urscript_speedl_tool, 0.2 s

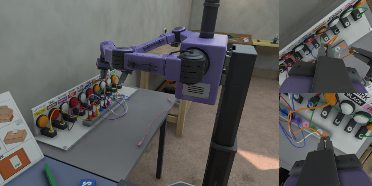R -99 487 1322, -40 92 -4, -29 -8 95, 8. L -211 442 1271, -20 92 34, 92 6 38, 9. Base. Camera 634, 2 40 92, 100 -4 0

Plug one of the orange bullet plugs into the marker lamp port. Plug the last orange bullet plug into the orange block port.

speedl(in_tool([-0.052, 0.003, 0.098, 0.04, 0.38, 0.28]), a=5) # right
rq_move(255) # right
speedl(in_tool([-0.035, 0.014, 0.187, -0.05, 0.36, -0.21]), a=5) # left
rq_move(254) # left
set_base([0.000, 0.000, 0.00])
